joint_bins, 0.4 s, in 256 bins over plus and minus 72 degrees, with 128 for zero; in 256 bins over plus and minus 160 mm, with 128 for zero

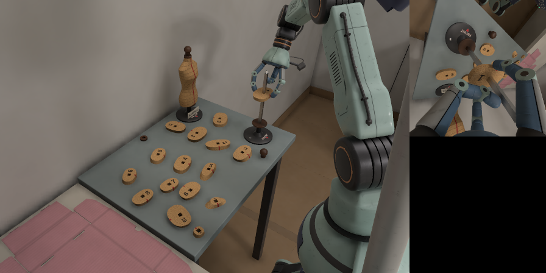R joints 56 35 82 25 84 -150, 323 -350 1002, 5 50 -87, 8 86 50, 54, tips 0 28 102, 34 19 148, -34 17 148. Torso joints 261. Base. Camera 37 634 1576, 37 -70 -61, -88 -48 1

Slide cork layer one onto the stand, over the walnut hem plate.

126 138 132 130 115 123 71 128 128 128 128 128 128 128 128 128 128 128 128 128
